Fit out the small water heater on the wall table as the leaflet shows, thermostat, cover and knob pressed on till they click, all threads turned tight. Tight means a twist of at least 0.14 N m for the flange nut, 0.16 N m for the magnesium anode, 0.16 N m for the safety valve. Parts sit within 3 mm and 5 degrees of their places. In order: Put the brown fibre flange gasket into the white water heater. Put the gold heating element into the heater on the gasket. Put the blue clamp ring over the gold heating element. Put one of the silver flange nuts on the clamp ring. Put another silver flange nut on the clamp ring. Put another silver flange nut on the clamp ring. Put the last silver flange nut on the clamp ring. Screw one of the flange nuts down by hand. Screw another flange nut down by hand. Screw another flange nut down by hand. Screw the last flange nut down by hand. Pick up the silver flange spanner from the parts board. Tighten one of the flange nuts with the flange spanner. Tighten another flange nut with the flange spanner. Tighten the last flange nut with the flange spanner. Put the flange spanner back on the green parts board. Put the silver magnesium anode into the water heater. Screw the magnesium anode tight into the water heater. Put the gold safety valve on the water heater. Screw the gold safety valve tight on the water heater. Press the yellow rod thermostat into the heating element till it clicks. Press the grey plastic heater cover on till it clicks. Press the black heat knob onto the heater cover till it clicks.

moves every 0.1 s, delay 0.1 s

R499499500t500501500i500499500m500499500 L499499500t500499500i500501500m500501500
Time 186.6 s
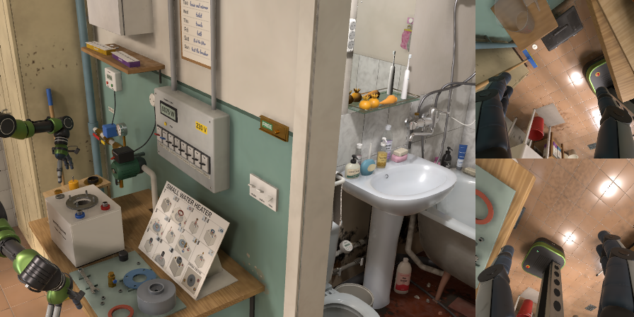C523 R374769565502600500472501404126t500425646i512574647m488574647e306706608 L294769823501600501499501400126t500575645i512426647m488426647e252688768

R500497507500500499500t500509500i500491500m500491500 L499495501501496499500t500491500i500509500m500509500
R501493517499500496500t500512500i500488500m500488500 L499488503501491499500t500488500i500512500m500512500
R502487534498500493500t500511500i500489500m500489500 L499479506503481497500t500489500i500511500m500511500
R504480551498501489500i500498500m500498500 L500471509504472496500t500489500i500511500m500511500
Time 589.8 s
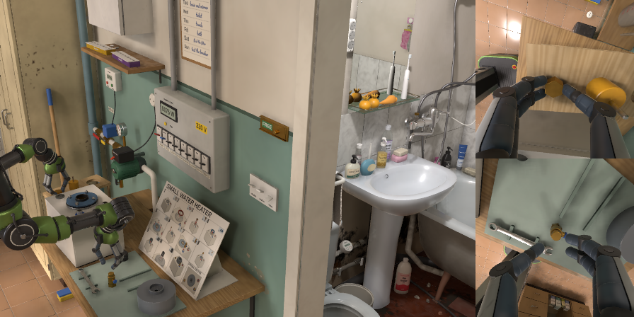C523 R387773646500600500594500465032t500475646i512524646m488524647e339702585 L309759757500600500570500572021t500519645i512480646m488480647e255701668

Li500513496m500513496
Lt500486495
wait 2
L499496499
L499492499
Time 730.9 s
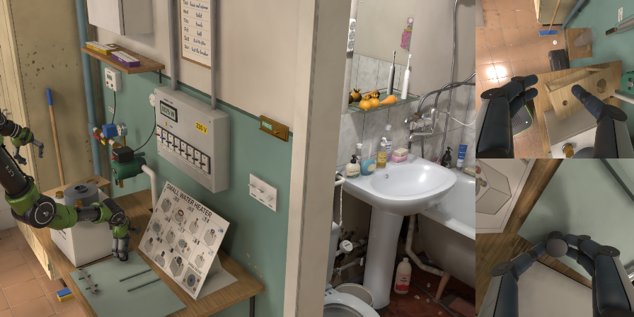C523 R390791688500600500481500402027t500479644i512523646m488523646e346697605 L280726770510594533591478536052t500535646i512466647m488466646e247703663

R499493499
R500486498501499499500
R501479497502498498500
R502464493506495496500
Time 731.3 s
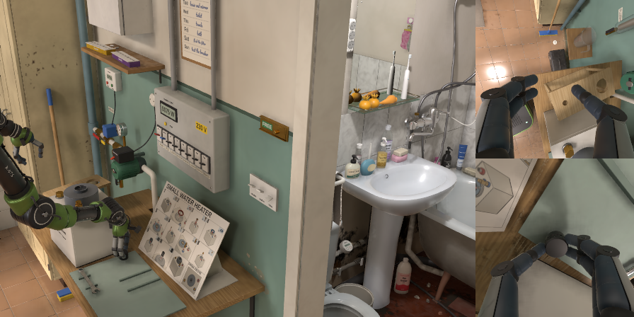C523 R390789688500600500481500402027t500479644i512523646m488522646e345697604 L280726770510594533591478536052t500535646i512466647m488466646e247703663

R504448490510492493500
R502434489514488491500
R499425491515485489500
R495420495514482489500
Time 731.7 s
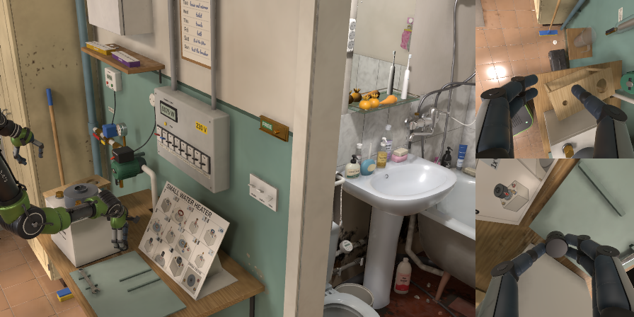C523 R391775686506599509488510401027t500479644i512523646m488522646e339701593 L280726770510594533591478536052t500535646i512466647m488466646e247703663

R491418500512480489500
R488418505509479490500
R483421509506479491500
R472427516503479494500
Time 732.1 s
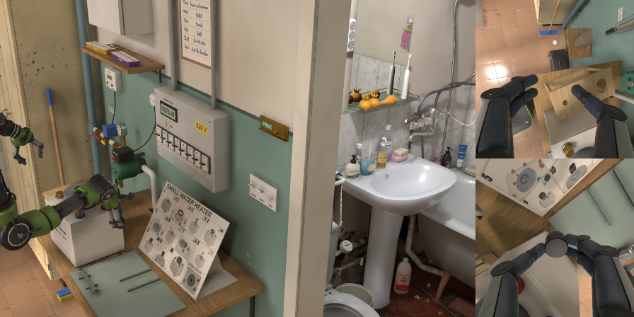C523 R389749686514596526511524404027t500479644i512523646m488522646e334703584 L280726770510594533591478536052t500535646i512466647m488466646e247703663

R461436523500479496500
R449447529496478498500
R441457533493478500500
R435469535489479502500
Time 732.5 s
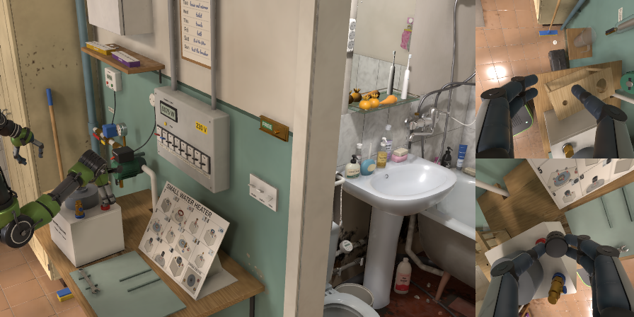C523 R379728693514594530534524409027t500479644i512523646m488522646e335703588 L280726770510594533591478536052t500535646i512466647m488466646e247703663

R434478535487480504500
R437485533486482504500
R443489529485485504500
R454493523486488503500
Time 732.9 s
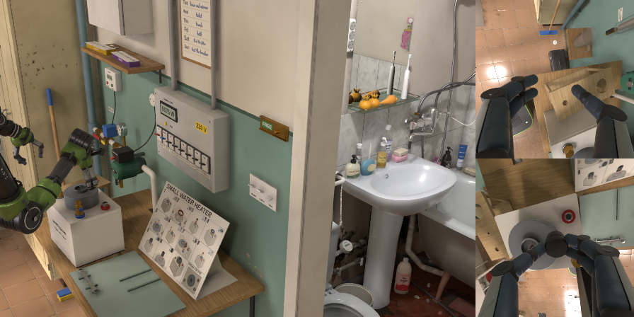C523 R358720704506598520553514416027t500479644i512523646m488522646e337699602 L280726770510594533591478536052t500535646i512466647m488466646e247703663

R463499517487490503500
R475506511489492503500
R484511507491494502500
R492510503
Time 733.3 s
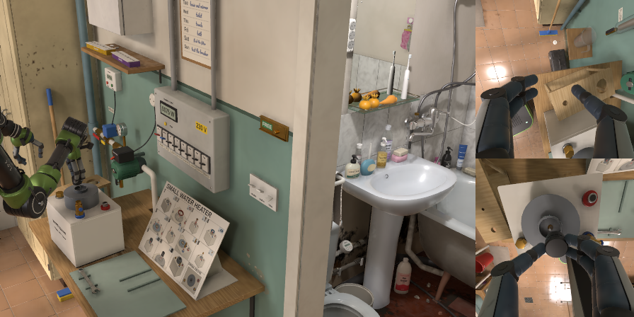C523 R345719710501600505563503422027t500479644i512523646m488522646e336694614 L280726770510594533591478536052t500535646i512466647m488466646e247703663

R496506501497498501500t500518494i500482494
R499502499
hold
hold
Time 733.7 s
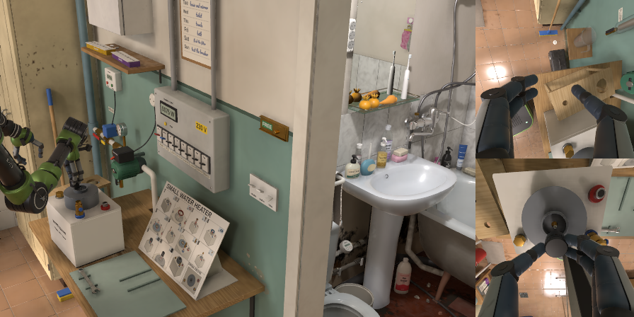C523 R342722711500600500565500424027t500479645i512522646m488522646e336693617 L280726770510594533591478536052t500535646i512466647m488466646e247703663

hold
hold
R504500502500500499500
R508502505
R512503508499500498500
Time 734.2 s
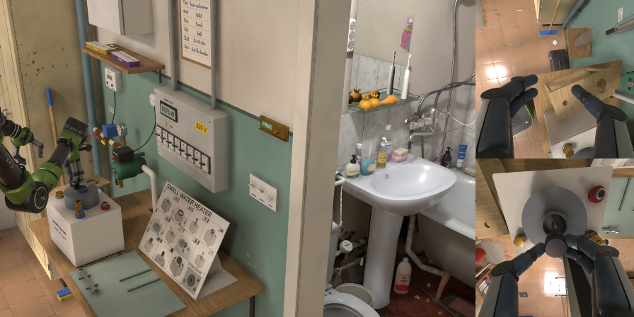C523 R343722712500600500566500425027t500478645i512522646m488522646e336693618 L280726770510594533591478536052t500535646i512466647m488466646e247703663

R512503508
R509503505
R505504502
R502504500
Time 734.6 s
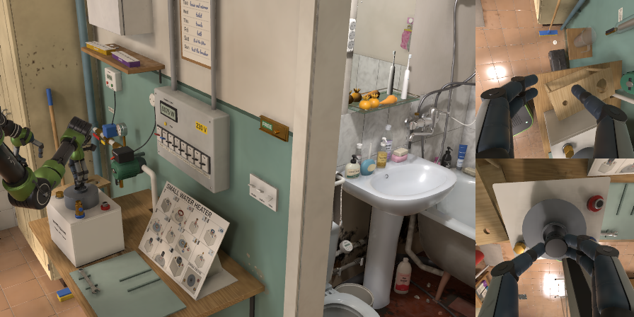C523 R346724715502600499566498425027t500478645i512522646m488522646e338691621 L280726770510594533591478536052t500535646i512466647m488466646e247703663

R500504499
R500503498
hold
hold
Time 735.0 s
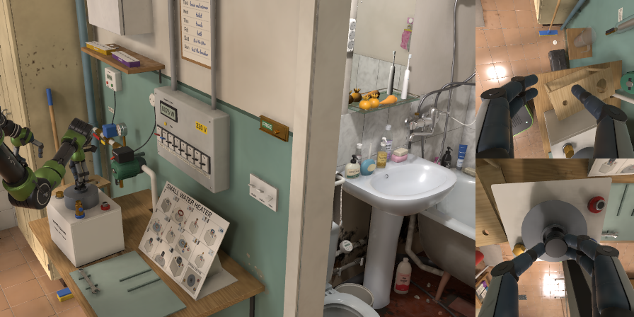C523 R347725715502600499566498425027t500478645i512522646m488522646e338691621 L280726770510594533591478536052t500535646i512466647m488466646e247703663

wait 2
R500502499
R500505499
R500508498
R500509498
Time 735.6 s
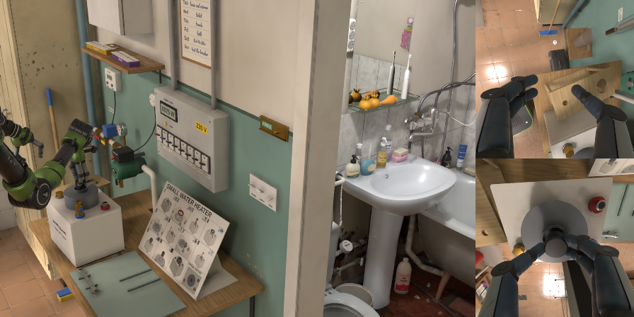C523 R347726715502600499566498424027t500478645i512522646m488522646e338691620 L280726770510594533591478536052t500535646i512466647m488466646e247703663

hold
hold
hold
hold
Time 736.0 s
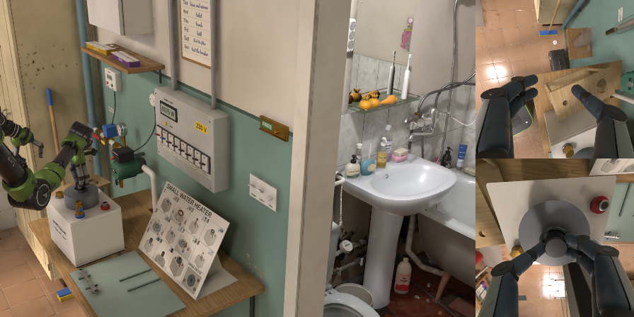C523 R347728715502600499566498425027t500478645i512522646m488522646e338691620 L280726770510594533591478536052t500535646i512466647m488466646e247703663

hold
R500502499
R500505499
R500508499
R500510498
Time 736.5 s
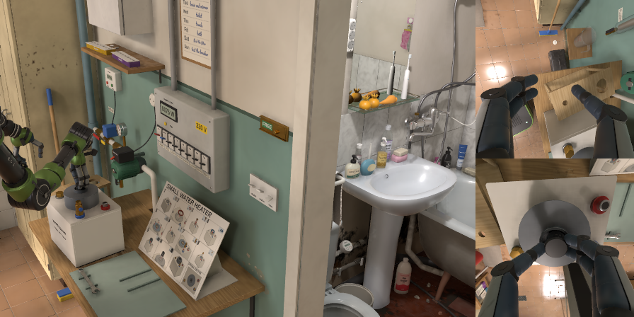C523 R347729715502600499566498425027t500478645i512522646m488522646e338691620 L280726770510594533591478536052t500535646i512466647m488466646e247703663

R500512498
R500514498499500500500
R500515499t500520492i500485495m500484495
hold
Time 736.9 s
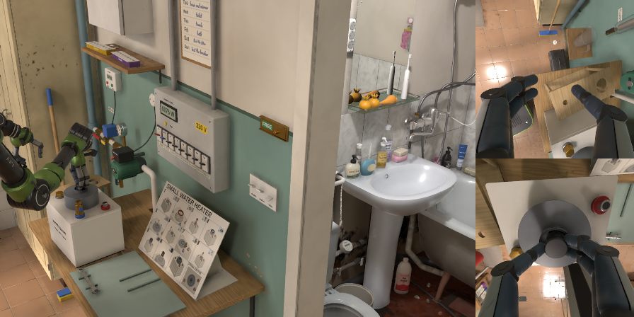C523 R347729715502600499566498424026t500479645i512522646m488522646e338691620 L280726769510594533591478536052t500535646i512466647m488466646e247703663

R500513498
hold
hold
R501508498
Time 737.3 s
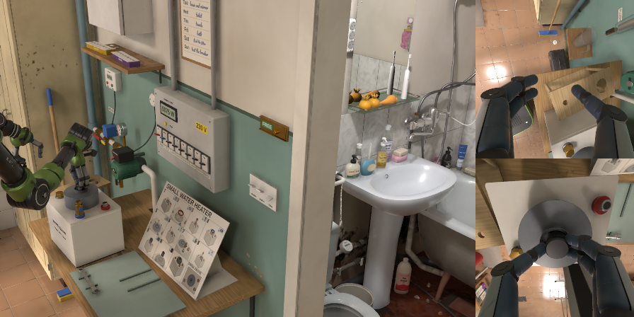C523 R346730715502600499565498424026t500480644i512523645m488523646e338691620 L280726770510594533591478536052t500535646i512466647m488466646e247703663

R501504498
R501500498
R501496498
R500496498
hold
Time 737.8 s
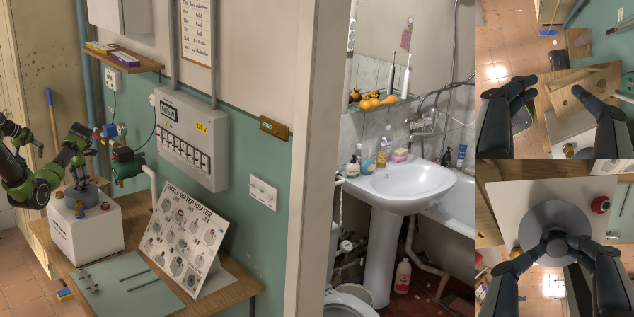C523 R346729715502600498566497425026t500480644i512523646m488523646e338691620 L280726770510594533591478536052t500535646i512466647m488466646e247703663

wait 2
R500498498
R500499498t500515495i500487497m500487497
R500500498t500505498i500496499m500496499
Rt500499500i500501500m500501500
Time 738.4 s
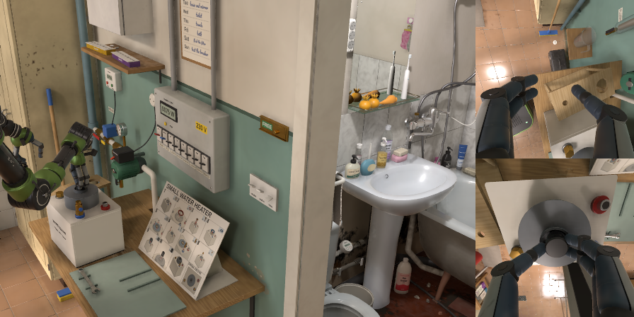C523 R346729715502600498566497425028t500478644i512524646m488523647e338691620 L280726770510594533591478536052t500535646i512466647m488466646e247703663

Rt500498500i500502500m500502500
Rt500497500i500503500m500503500
Rt500496500i500504500m500504500
Rt500491501i500508500m500507500
Ri500505500
hold
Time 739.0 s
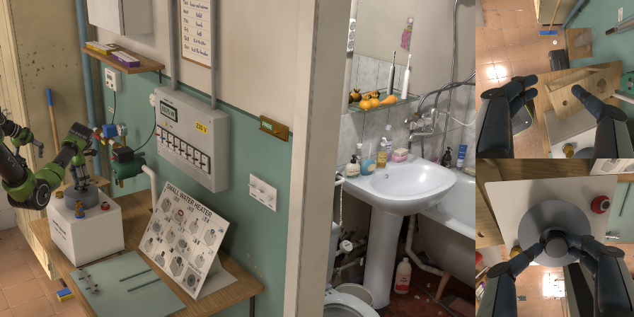C523 R346729715502600498566497425041t500471645i512530646m488529647e338691620 L280726770510594533591478536052t500535646i512466647m488466646e247703663

hold
hold
Rt500499500
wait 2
R500488499
R501477498501500500500
R504469493505502499500
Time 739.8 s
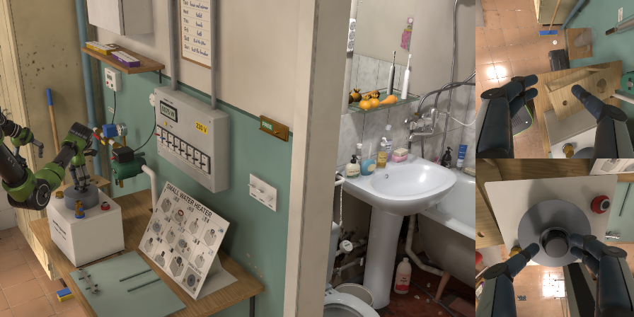C523 R346729715502600498566497425048t500467645i512532646m488532647e338691620 L280726770510594533591478536052t500535646i512466647m488466646e247703663

R509470485509505497500
R519480472513508496500
R529491459515511494500
R539502446517513493500
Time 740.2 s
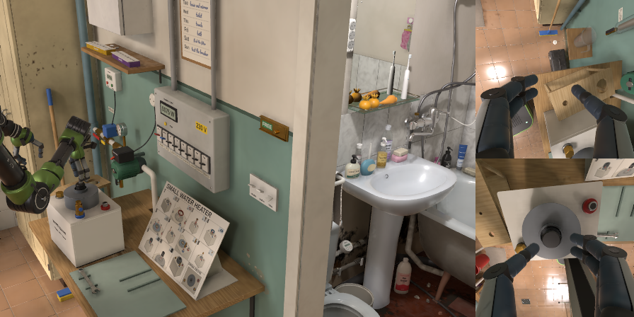C523 R349720712504600506562502422048t500467645i512532646m488532647e337694615 L280726770510594533591478536052t500535646i512466647m488466646e247703663

R544509438517515493500
R547512434516517493500
R548513434515518493500
R548514434512518494500
